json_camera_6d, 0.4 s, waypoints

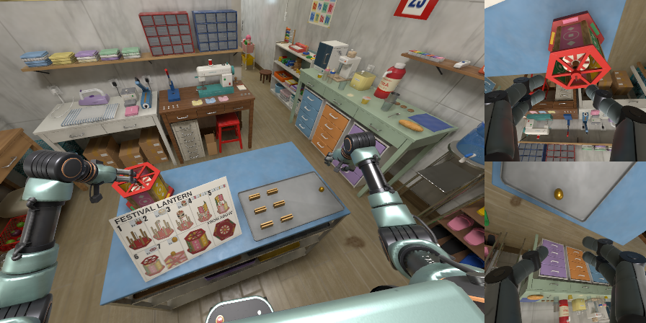R 442 19 784, 20 35 92, -79 -49 36, 46, tips 0 -32 146, 12 31 146, -12 32 147. L -440 65 608, -7 23 97, -99 11 -10, 56, tips 0 37 145, 12 -36 146, -12 -36 146. Base. Camera 804, 0 -69 -73
{"right": {"position": [0.442, 0.019, 0.784], "rotation": [-0.578, 0.795, -0.181, -0.792, -0.494, 0.358], "gripper": 0.046, "thumb": [0.000, -0.032, 0.146], "index": [0.012, 0.031, 0.146], "middle": [-0.012, 0.032, 0.147]}, "left": {"position": [-0.440, 0.065, 0.608], "rotation": [0.126, 0.966, -0.225, -0.990, 0.106, -0.098], "gripper": 0.056, "thumb": [0.000, 0.037, 0.145], "index": [0.012, -0.036, 0.146], "middle": [-0.012, -0.036, 0.146]}, "base": [0.000, 0.000, 0.000]}

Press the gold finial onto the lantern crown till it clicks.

{"right": {"position": [0.442, 0.122, 0.893], "rotation": [-0.578, 0.796, -0.179, -0.792, -0.495, 0.358], "gripper": 0.046, "thumb": [0.000, -0.032, 0.146], "index": [0.012, 0.031, 0.146], "middle": [-0.012, 0.031, 0.147]}, "left": {"position": [-0.440, 0.065, 0.608], "rotation": [0.126, 0.966, -0.225, -0.990, 0.106, -0.098], "gripper": 0.056, "thumb": [0.000, 0.037, 0.145], "index": [0.012, -0.036, 0.146], "middle": [-0.012, -0.036, 0.146]}, "base": [0.000, 0.000, 0.000]}
